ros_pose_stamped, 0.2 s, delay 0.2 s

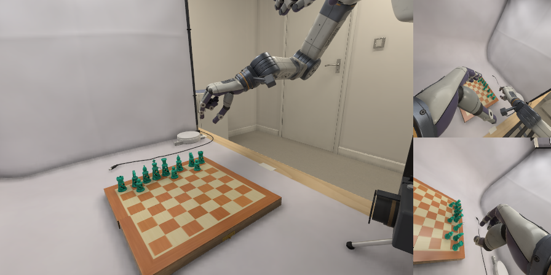R 486 -403 182, 36 -27 -89, 87 -25 43, 16, tips 15 25 125, 15 68 126, 6 43 74, -10 40 66, -21 39 60. L 437 -118 429, -15 -81 -57, -98 18 0, 96, tips 15 12 123, 21 -106 124, 4 -106 125, -13 -107 122, -28 -104 102. Camera 801 152 325, -45 -84 -31, -87 49 -7
right_pose: {position: {x: 0.4861, y: -0.4026, z: 0.1823}, orientation: {x: 0.787, y: 0.571, z: 0.069, w: 0.222}}
right_gripper: {position: 0.0162}
right_thumb: {thumb_x: 0.0150, thumb_y: 0.0246, thumb_z: 0.1245}
right_index: {index_x: 0.0151, index_y: 0.0682, index_z: 0.1256}
right_middle: {middle_x: 0.0063, middle_y: 0.0434, middle_z: 0.0744}
right_ring: {ring_x: -0.0099, ring_y: 0.0399, ring_z: 0.0664}
right_little: {little_x: -0.0214, little_y: 0.0391, little_z: 0.0601}
left_pose: {position: {x: 0.4370, y: -0.1180, z: 0.4292}, orientation: {x: 0.569, y: -0.681, z: 0.295, w: 0.355}}
left_gripper: {position: 0.0960}
left_thumb: {thumb_x: 0.0150, thumb_y: 0.0120, thumb_z: 0.1231}
left_index: {index_x: 0.0211, index_y: -0.1056, index_z: 0.1242}
left_middle: {middle_x: 0.0039, middle_y: -0.1062, middle_z: 0.1253}
left_ring: {ring_x: -0.0126, ring_y: -0.1069, ring_z: 0.1215}
left_little: {little_x: -0.0282, little_y: -0.1044, little_z: 0.1022}

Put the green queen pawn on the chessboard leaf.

right_pose: {position: {x: 0.5380, y: -0.3795, z: 0.1569}, orientation: {x: 0.713, y: 0.654, z: -0.043, w: 0.250}}
right_gripper: {position: 0.0164}
right_thumb: {thumb_x: 0.0152, thumb_y: 0.0241, thumb_z: 0.1240}
right_index: {index_x: 0.0156, index_y: 0.0681, index_z: 0.1255}
right_middle: {middle_x: 0.0062, middle_y: 0.0434, middle_z: 0.0745}
right_ring: {ring_x: -0.0099, ring_y: 0.0400, ring_z: 0.0664}
right_little: {little_x: -0.0211, little_y: 0.0391, little_z: 0.0602}
left_pose: {position: {x: 0.4369, y: -0.1178, z: 0.4292}, orientation: {x: 0.568, y: -0.681, z: 0.295, w: 0.356}}
